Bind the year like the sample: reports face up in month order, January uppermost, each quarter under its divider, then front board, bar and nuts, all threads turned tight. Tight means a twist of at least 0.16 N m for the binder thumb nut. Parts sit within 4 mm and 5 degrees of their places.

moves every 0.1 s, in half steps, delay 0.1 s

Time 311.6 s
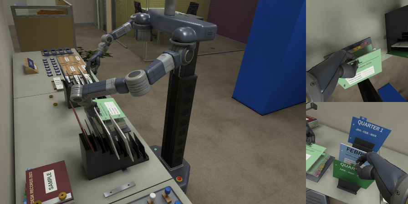C530 R416648600518593467410502456008t521565612i521589625m504586625r490538559l479538555e481575683 L437666520556530577538408507000t522433608i522422627m504425627r490462558l479463555e491601464

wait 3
R506514500500502500500e492488500 L502514498
R508530502500504500500e482480496 L502528498
R508532502e482490496 L502522500t502486487r500500501
R508528502500502502500e492504500
R508526502e494512500 Lr500501502
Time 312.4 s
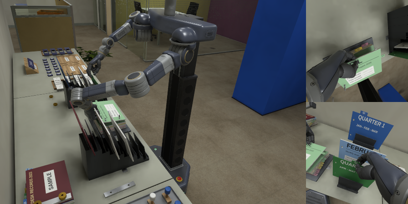C530 R417653600518593467410502457008t521565612i521589625m504586625r490538559l479538555e478573683 L437670520556529577538408507000t522433608i522422627m504425627r490462558l479463555e491603466

R508524502500500500500
R506520500 Lt501486487
R504518500 L502498498r500499500
R502512500
hold
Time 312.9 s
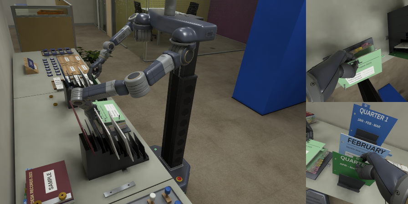C530 R418660600517593467409502458008t521565612i521589625m504586625r490538559l479538555e477577683 L437670520556530577538408507000t522433608i522422627m504425627r490463559l479463555e491603466

R504498500
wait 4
L504500500
hold
hold
hold
Lt497508506i500487500m500487500r499500499
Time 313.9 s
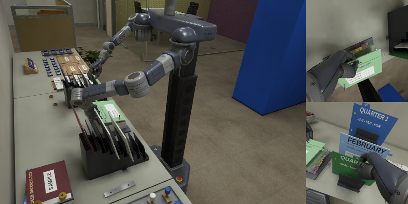C530 R418660600517593467409502458008t521565612i521589625m504586625r490538559l479538555e477577683 L437670520556530577538408507000t522433608i522422627m504425627r490462559l479462555e491603466

Lt496513509i500481499m500485500r499500498
Lt495517511i500481498m500484500
Lt499505504i501484497m500492500
Lt502496497i501497499m500499500r500499500
Lt503491494i500509501m500504500r500500501
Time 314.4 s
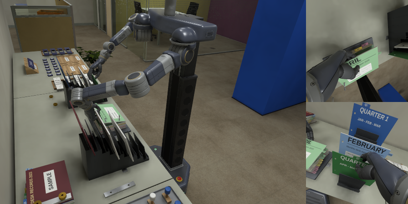C530 R418660600517593467409502458008t521565612i521589625m504586625r490538559l479538555e477577683 L437670520556529577538408507026t518447618i522400625m503411628r490462558l479462554e491603466

Li500516502m500508500
Lm500511500
Li500509501m500511499
Li500506500
Lm500502499
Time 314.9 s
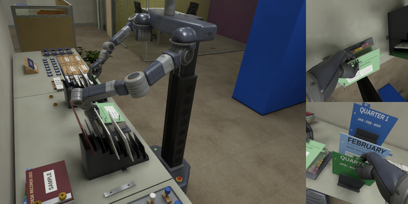C530 R418660600517593467409502458008t521565612i521589625m504586625r490538559l479538555e477577683 L437671520556529577538408507006t521438612i522415627m503420628r490462559l479463555e491603466

Lm499496499r500500499
Rt502507493i500492500m500493500 Lm499491499
Ri500484500m500487500 Lm499487499
Ri500485500m500487500 Lm500495501
Rt501506495i501486500m500487500 Lm501501501
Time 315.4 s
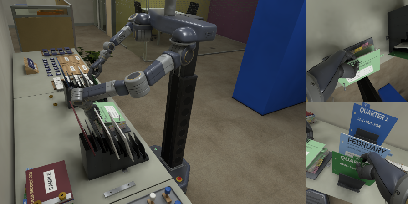C530 R418660600517593467409502458001t521568609i521585625m504583626r490538559l479538555e477577683 L437670520556530577538408507007t521438612i522417627m503415627r490463559l479463555e491603466

Rt502509491i501487499m500487499 Lm502504502
Rt502512487i501486499m500486498 Lm502506502
Rt502514487i500486499 Lm500502500
hold
Rt501514487 Lm499498499
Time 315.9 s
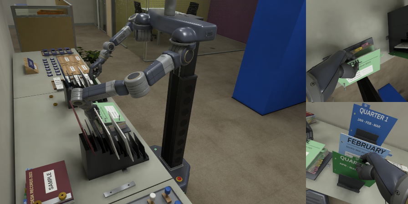C530 R418660600517593467409501458000t522567608i522576627m504575627r490538559l479538555e478577683 L437671520557529577538408507006t521438612i523417627m504418629r490463558l479463555e491603466

hold
hold
hold
Re508524502
Re518538504
R502494500500500500500e514528502 L500498498498500502500
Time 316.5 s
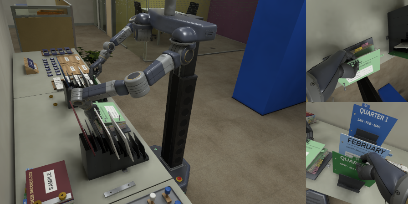C530 R418660600517593467409501458000t522567608i522576627m504575627r490538559l479538555e479579683 L437670520556529577538408507007t521438612i523417627m503416628r490463558l479463555e491603466

R498472498498502502500e508500502 L490496492494500508500
R490444494498502506500e496460498 L478494488492500514500
R486418492e486422494 L476496484492500516500e492486500
R484410488502500498500t502514486e480420490 L474494484492500518500e496482498
R486422482506500486500r500500499e462434481 L476492486492500518500e500486496
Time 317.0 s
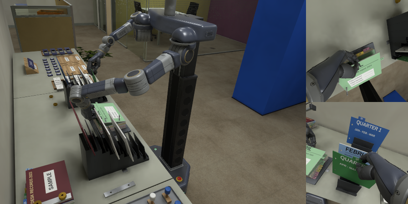C530 R415646599514593466409499458000t522567609i522576627m504574627r490538559l479538555e481574683 L432670517553539575547413513007t521438612i522417627m503416628r490463558l479463555e490601465

R488442480510500476500e444450477 L480484486492500518500e504482488
R490464480514500470500r499501499e434478477 L488462486490500522500t499501501m500500499
R494478478517500468500e426498475 L498440484486500526500t499503503m500499498
R496482478517500468500r499501500e424502471 L508422476484500530500t498504504m500498498
R496484476517500468500e423506467 L517416464484498530500t499504503
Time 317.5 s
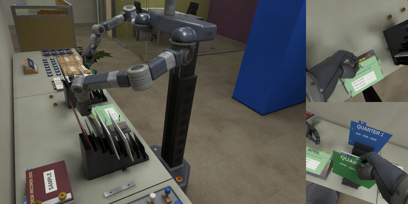C530 R413635594538590477412527460000t522567608i522576627m504574627r490538558l479538554e467563678 L427661513543558569564426522008t520440614i522418627m503415626r490463558l479463555e494592460

R501486468519500468500e417512459 L527416450486498526500t499503502
R505488456519500466500e415516453 L533418441488498520500
R509490442517500466500 L535422435488496518500
R515492430517498468500e413514429 L535424435488496518500
R523496414515498468500e413522417 L535424435488496516500
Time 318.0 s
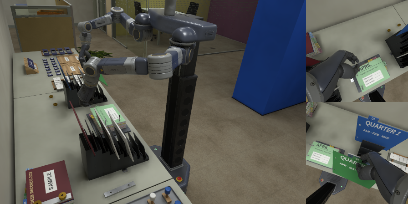C530 R414631583564576491426559467000t522567608i522576627m504574627r490538558l479538554e445565665 L434639497526575561578446533013t519443617i522418627m503414626r490463558l479463555e512574448

R530498402512498470500 L537424435488496516500
R534502399510498476500 L539428431488496518500e582494483
R536504399508498480500 L539434427488498518500e582522483
R538504397508498480500 L541444423488496520500e582522489
R536508399508498480500 L543454419486496522500
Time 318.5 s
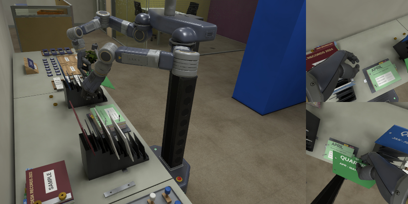C530 R423631556581558500444578473000t522567608i522576627m504574627r490538558l479538554e425570641 L443620478510585551584465542013t519443617i522418627m503414626r490463558l479463555e535568443

R536520403508500482500 L545466415484496522500
R536536407508500482500e478536394 L547482413484494522500e588518507
R533554417510500482500e486542394 L549496411484494524500e588528513
R529570430512500484500e498552402 L547512417484496524500e582540517
R525580446512500488500e503558412 L543536435486496518500
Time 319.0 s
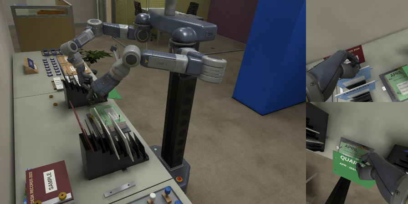C530 R433640531590542506459589481000t522567608i522576627m504574627r490538558l479538554e417578611 L455615452488592537586491550013t519443617i522418627m503414626r490463558l479463555e560573444

R521580460512502490500e509554424 L535552459490496512500
R514568474508502492500e511542442 L524552482494498508500
R508548486506502496500 L514544500
R504522496 L506524506
R502504502500500500500
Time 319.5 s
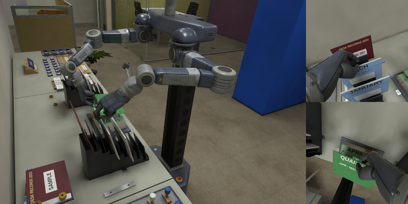C530 R437658522594534509466594490000t522567608i522576627m504574627r490538558l479538554e419591594 L461628444479593531586502552013t519443617i522418627m503414626r490463558l479463555e573584449

hold
hold
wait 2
R500498504 L500498504
hold
hold
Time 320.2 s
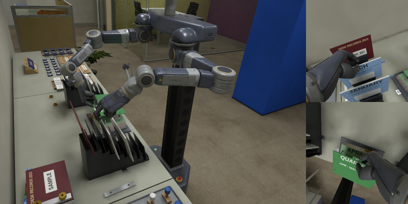C530 R437658522593534509466594490000t522567608i522576627m504574627r490538558l479538554e419591593 L461628444479593531586502552013t519443617i522418627m503414626r490463558l479463555e573585449

R500498504
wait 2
R500506502500498498500
R498514502498498496500
R496518504498498494500
R498518504
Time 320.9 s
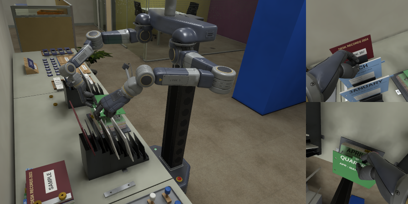C530 R436659522594534509467594489000t522567608i522576627m504574627r490538558l479538554e419593593 L461628444480593531586502552013t519443617i522418627m503414626r490463558l479463555e573585449

R500514504
R502512504
R502512502
R502512502
R500512502
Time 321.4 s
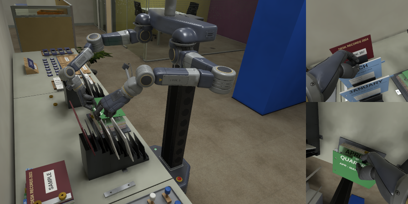C530 R436664522594532510470595489000t522567608i522576627m504574627r490538558l479538554e420596591 L461628444480593531586502552013t519443617i522418627m503414626r490463558l479463555e573585449

R500512504
R502508504
hold
hold
Lt501497499i499500499m501500500
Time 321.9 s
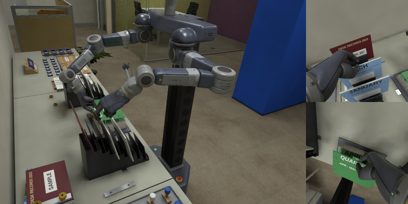C530 R436666522594532510470595489000t522567608i522576627m504574627r490538558l479538554e421598591 L461628444480593531586502552013t519443617i522418627m503414626r490463558l479463555e573585449

Lt502492495i499494499
Li499493499
Li499494499
hold
hold
Li500499500
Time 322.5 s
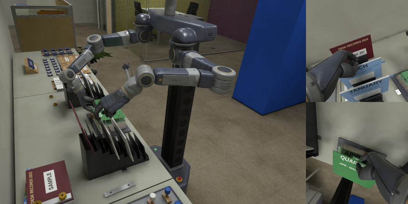C530 R436666522594532510470595489000t522567608i522576627m504574627r490538558l479538554e421598591 L461628444480593531586502552009t521436612i521411625m504413626r490463558l479463555e573585449

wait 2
R500510502 L502514504
R500518502 L504528504500502500500
R502514502 L506532504
R502504502498498500500 L506528504500500500500
L506524506
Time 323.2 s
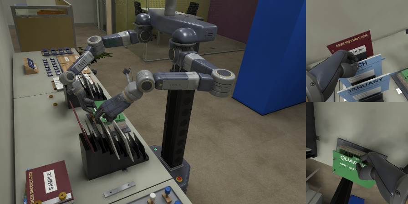C530 R436669522594531510470595489000t522567608i522576627m504574627r490538558l479538554e421599590 L462634444480593531586502551009t521436612i521411625m504413626r490463558l479463555e574588449

L506522506
L504520504
L504520504
L502512502
hold
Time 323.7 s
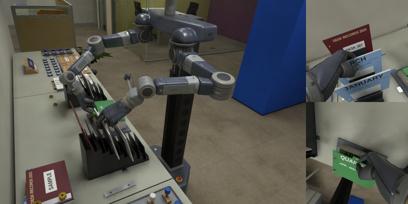C530 R436669522594532510470595488000t522567608i522576627m504574627r490538558l479538554e421599590 L463640445480593531586501551009t521436612i521411625m504413626r490463558l479463555e575592450

hold
hold
Rt498492506i500515500m500514500r501499501
Rt496487509i500519499m500515500r501499502
Rt495483511i500519498m500515500r502499502
Rt498494504i500518496m500510499r500500501
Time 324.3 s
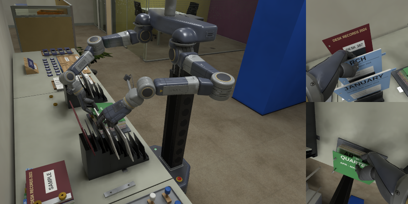C530 R436669522594532510470595488014t520559615i522591627m503586628r491537559l479538555e421599590 L463640445480593531586501551009t521436612i521411625m504413626r490463558l479463555e575592450

Rt501504497i501507499m500501500r499501499
Rt503509494i500495501m500496500
Ri501486503m500491501
Ri500487502m500495500
Rm500499500
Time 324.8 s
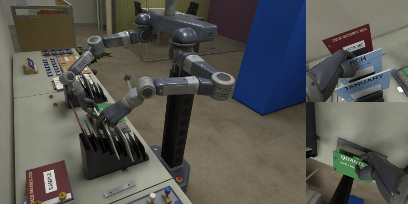C530 R436669522594532510470595488010t520561612i523590627m503584628r490538559l479538554e421599590 L463640445480593531586501551009t521436612i521411625m504413626r490463558l479463555e575592450

Ri500495501m500502500
Rt500501500i500497500
Ri500497500
hold
hold
